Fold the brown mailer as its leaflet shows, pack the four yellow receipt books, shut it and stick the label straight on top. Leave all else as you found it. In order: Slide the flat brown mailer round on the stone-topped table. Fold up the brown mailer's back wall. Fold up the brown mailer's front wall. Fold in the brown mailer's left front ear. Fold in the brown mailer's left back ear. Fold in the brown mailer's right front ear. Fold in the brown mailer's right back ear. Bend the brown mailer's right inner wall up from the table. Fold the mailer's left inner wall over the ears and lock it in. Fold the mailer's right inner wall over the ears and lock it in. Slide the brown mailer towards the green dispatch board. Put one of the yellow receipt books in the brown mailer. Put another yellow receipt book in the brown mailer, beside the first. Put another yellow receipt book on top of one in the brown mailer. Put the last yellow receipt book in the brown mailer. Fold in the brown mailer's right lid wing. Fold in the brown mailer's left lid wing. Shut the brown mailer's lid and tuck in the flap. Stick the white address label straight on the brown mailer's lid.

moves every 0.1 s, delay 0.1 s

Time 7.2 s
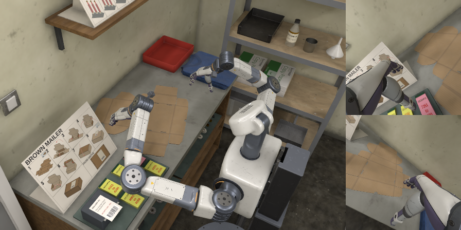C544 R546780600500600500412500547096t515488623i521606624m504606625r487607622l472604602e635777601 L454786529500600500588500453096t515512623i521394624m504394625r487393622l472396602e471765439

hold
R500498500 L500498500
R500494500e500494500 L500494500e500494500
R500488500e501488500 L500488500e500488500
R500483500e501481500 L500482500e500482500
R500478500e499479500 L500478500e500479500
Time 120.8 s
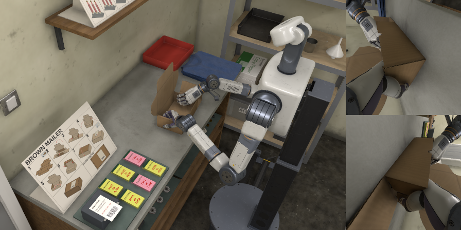C544 R523829626435563542451508413000t515541622i522554624m504555624r488554621l473555609e644807625 L501828574427566517471492405005t516463623i521443624m504442623r487442621l473441609e578811485

L500523498t501485494
L499524498i500505498
L499524498501501507500
L500524498501501507500t501485495
Lt501486495
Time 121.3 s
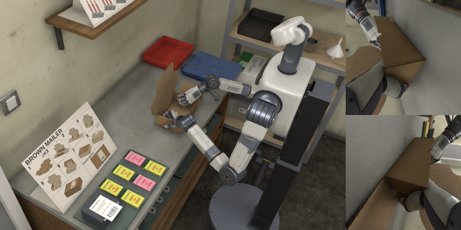C544 R524829626435563542451508413000t514541622i522554624m504555624r488554621l473555609e644807625 L501829574427567517471493405006t516463623i521443624m504442624r487442621l473441609e578811485

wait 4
Rt501517493i498489495m500499500r500499500 L499525498t501488496i500504499m500501500r501502499
L499526498t501489496i500503499
L499528498t501490497m501500500
L500529498t501491497i500502499r500501500
hold
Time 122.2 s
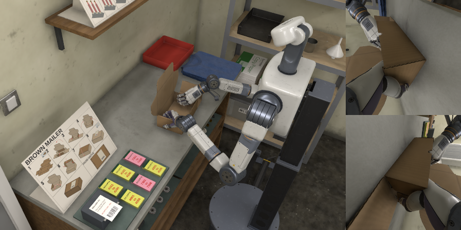C544 R524829626435563543451508413000t514541622i522555624m504555625r488554621l473555609e644807625 L501828574427566517471494404006t516463623i521443624m505441624r488442621l473441609e578811485

Lt500491497
Lt500492497m499500500
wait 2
L500531498
L500532498t500492498
R496503501500500499500 L496503501500500499500
hold
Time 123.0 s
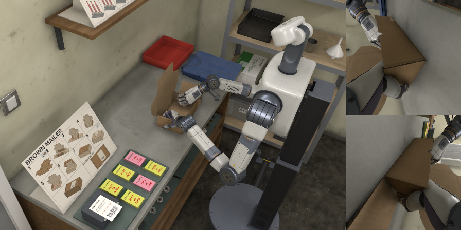C544 R524829626435563543451509413000t514541622i522555624m504555625r488554621l473555609e643808625 L501828574428567518471494404007t516464623i521443624m504441624r488442622l473441609e576811485

Lr500502499
R500502500 L500502501
hold
L500503500501500504500
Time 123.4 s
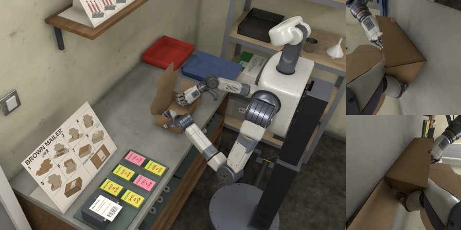C544 R523829626435563543451509413000t514542622i522555624m504555625r488554621l473555609e643808625 L500828575430569517471494405007t515463623i521442624m504440624r487441622l473441609e576811485

hold
R501503499 L501503500t501492497
R507503497t501516493r500498499 L506503498t501487495i499506498m500503499r500503499
R514503493500501500500 L513504494501501502500
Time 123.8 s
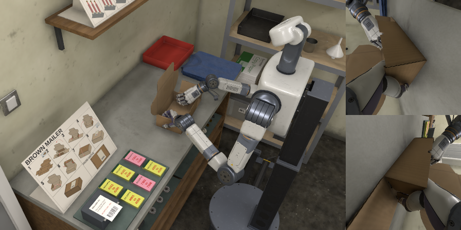C544 R523829626435563543451509413000t514542622i522555624m504555625r488553621l473555609e643807625 L500828575429568517471494405007t516463623i521442624m504440624r487441622l473441609e576811485

R521503490t501515494 L518504491
R523503488500501501500 L520504490501502502500i500506498r501504499
R523503489500501501500 L520504491
R522503489500502500500 L519505491501502503500e521499486
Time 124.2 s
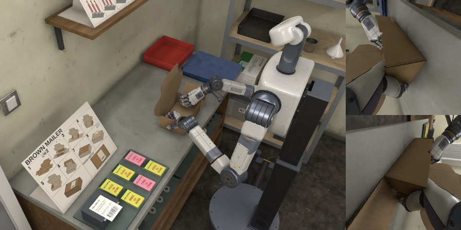C544 R530829622436563543450508414000t514541623i522555624m504555625r488553621l473555609e652808623 L506828572430568519469494405006t515462623i521442624m504441624r487441622l473441609e581811479

R522503489 L519505491
R521503489e522502486 L519505490
R516503492500501501500e517501489 L514505492501501502500
R508503495 L508505496
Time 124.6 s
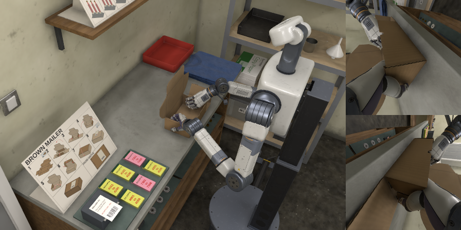C544 R537830619437563545448508415000t514541623i522555624m504555625r488553621l473555609e658809619 L512828569430568520468494406006t515462623i521442624m504441624r488441622l473441609e586811476

Lt501487495
R500503499
hold
hold
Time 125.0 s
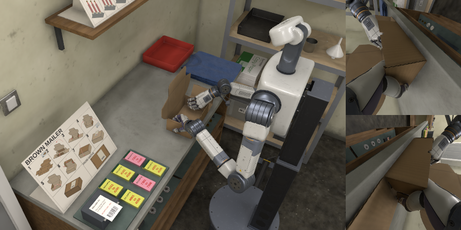C544 R539830618437563545447508415000t514541623i522555624m504555625r488553621l473555609e660809618 L514829568430569520467494406006t515462623i521442624m504441624r488441622l473441609e587810475

L501508500501501507500t500488496
L501511500501502509500t500490496i500505499
L501514500501503509500t501489496i500504499m501501499r500503499
Rt501514494r500499500 L500518500501502508500t501490497i500503499
L500520500
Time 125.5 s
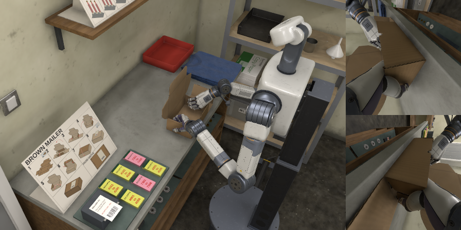C544 R539829618437563545447508415000t514541623i522555624m504555625r488553621l473555609e660809618 L514828568428566521465493407006t516463623i521443624m504441624r488442622l473441609e586810474

L500522500502501507500t500490497
L500525500t500491497
R498501501500500500500 L498501500499500500500
hold
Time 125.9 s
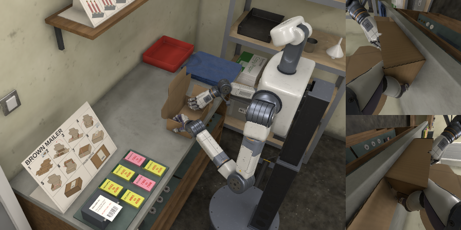C544 R540830618437563545447508415000t515541623i522555624m504555625r488553621l473555609e659809618 L514828568429566522465493406006t517463623i521443624m505441623r488442622l473441609e584810474

R497501501
hold
hold
hold
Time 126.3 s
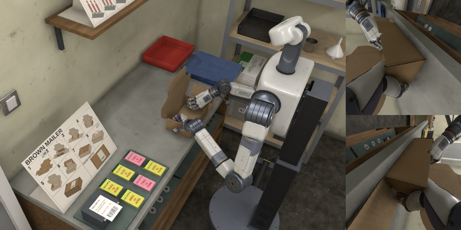C544 R539829618438564545447508415000t514541623i522555624m504555625r488553621l473555609e659809618 L514828568430569520465492407006t516463623i521442624m505441624r488442622l473441609e584810474

hold
hold
L500502500503500504500
L500502500503501505500t501494498i500503499r500502499
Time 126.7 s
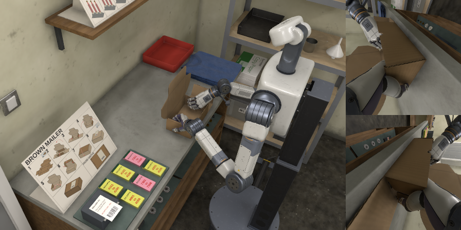C544 R539829618437564545447508415000t514541623i522555624m504555625r488553621l473555609e660809618 L514828568430568521465492407006t516463623i521442624m505441624r488442622l473441609e585810474

L500502499503501506500t500498499i500501500m500501500r500501500
L500502499503501506500t500501500i500499500m500499500r500499500l500499500
L500503499504502505500t499501500i500498500m500497500r500498500l500498500
L500503499504502505500t499500500i500499500m500499500r500499500l500499500
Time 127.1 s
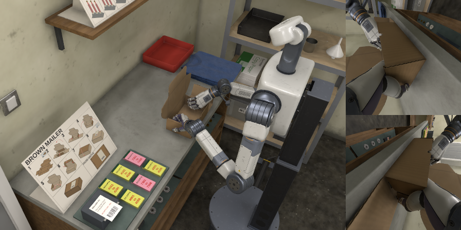C544 R539829618437563545447508415000t514541623i522555624m504555625r488553621l473555609e660809618 L513828568428566523464493407008t517464623i521441624m505441624r487442622l473440609e585810473

Lt499501500i500498500m500499500r500498500l500498500
L501503498503502504500i500499500
L501502498
L501501498503503503500t500499499
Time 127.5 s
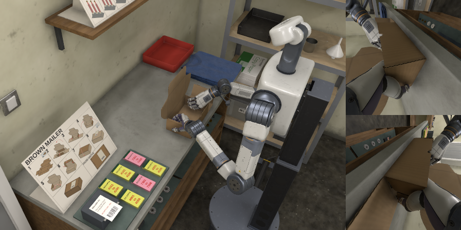C544 R539830618438564545447508415000t514541623i522555624m504555625r488553621l473555609e659809618 L513827569427564525463495407012t516466623i521439624m505439624r488439622l473438610e585809471

L500500499
L500499500
L500499500
L500499500502502502500
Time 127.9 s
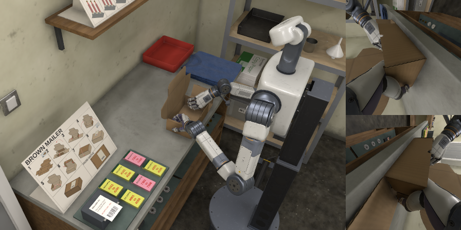C544 R539830618438564545447508415000t514541623i522555624m504555625r488553621l473555609e659809618 L514827569427563526462495407013t516467623i521439624m505439624r488439622l473438610e585809470

Lt500498500
hold
Lt500497500
L501499500502503500500t499504500i500495501m500494501r500491500l500492500
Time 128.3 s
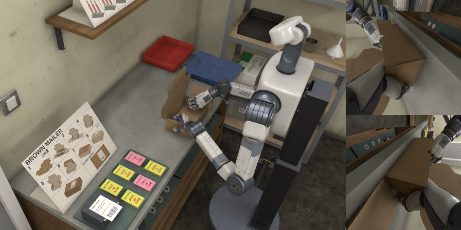C544 R539830618438564545447508415000t515541623i522555624m504555625r488553621l473555609e659809618 L514827569427562527462495408013t516467623i521439624m505439624r488439622l473438610e585809470

L502496502504506498500t499507500i500493501r500492500
L503494503506508496500t499512501i500490501m500490501r500490500l500489500
L503493504506509495500e483493488
Rt500514494r501498499 L503493504506509494500t500509500i500491500m499491500r500492500l499492500
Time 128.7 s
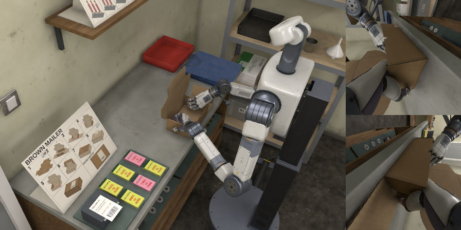C544 R539830618438564545447508415000t515541623i522555624m504555625r488553621l473555609e659809618 L515825570433564536454502411033t515478624i521430625m505429625r487428622l473426610e580807466

L502493505506509494500t500505500
L502495504504507495500m500496500
hold
Rr500499500 L501499501
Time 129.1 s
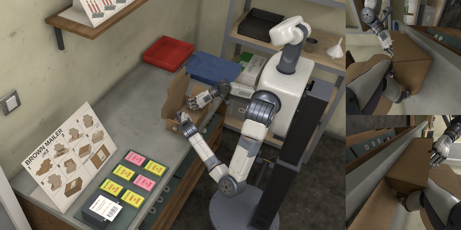C544 R539830618438564545447508415000t514541623i522555624m504555625r489553621l473555609e659809618 L516823571441566546447510416045t515483624i521423625m504423625r487423622l472421610e574804464

hold
hold
hold
Lt500498500
Li499501500
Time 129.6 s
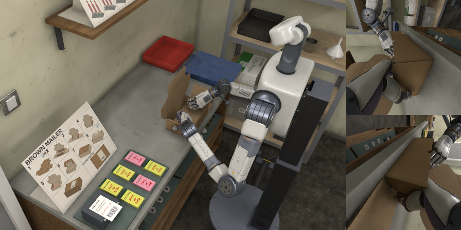C544 R539830618438564545447508415000t514541623i522555624m504555625r488553621l473555609e659809618 L516823572441566546447510416047t515485624i521423625m504423625r487423622l472421610e574805464

L501499500t500497500
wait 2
Lt500496499
hold
Lt500497499r500504500l500503500
L499502501498496502500t500488499i500506500m500502500r500506500l500505500
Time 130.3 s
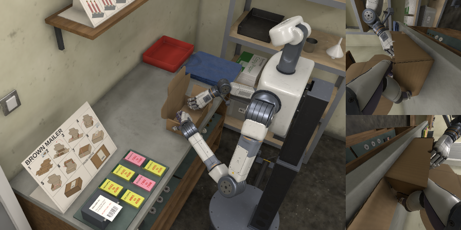C544 R539830618438564545447508415000t514541623i522555624m504555625r488553621l473555609e659809618 L517823571441566546447510416046t515484624i520423625m504423625r487423622l472421610e574804463

L498503502495493503500t501477496i500511498m500505499
L498504502493491504500t502467491i500517496m500508498
L498504501493491505500t503470490
Ri499490496m500497498r499499499 L497505499495491506500t503474491i500514497m500508499r500505500l500505500
